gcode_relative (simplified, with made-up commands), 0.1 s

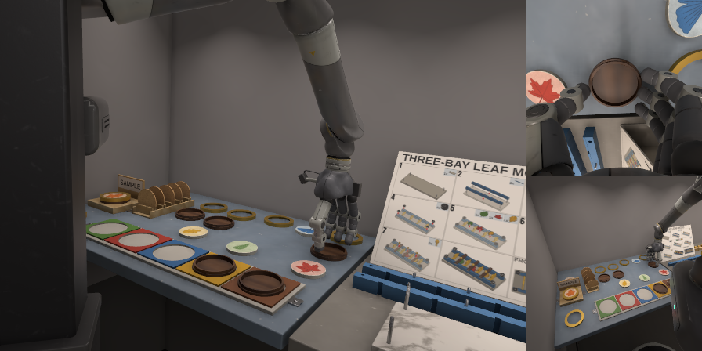R 206 -614 43, 0 0 -100, 56 -83 0, 72, tips 0 -49 176, 30 47 178, 0 46 178, -30 46 178. Base. Camera -583 -176 358, 94 -30 -19, -29 -95 7

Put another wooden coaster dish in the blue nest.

G91 G1 X0.5 Y-1.1 Z-3.3 A0.0 B0.0 C0.0 S72.3
